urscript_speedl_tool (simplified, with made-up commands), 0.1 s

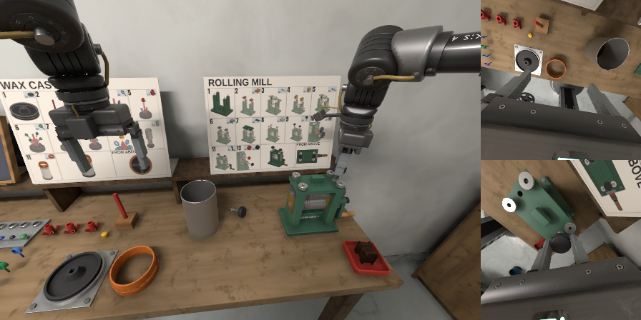R 280 280 423, 0 100 0, 41 0 91, 36. L -268 205 322, 0 100 0, 100 0 10, 110. Base. Camera 498, 0 52 85, 100 0 0

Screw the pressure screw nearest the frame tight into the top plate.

right: speedl(in_tool([0.000, 0.000, 0.000, -0.01, 0.00, 2.29]), a=5)
right: rq_move(195)
left: speedl(in_tool([0.000, 0.000, 0.000, 0.00, 0.00, 0.00]), a=5)
left: rq_move(0)
set_base([0.000, 0.000, 0.00])
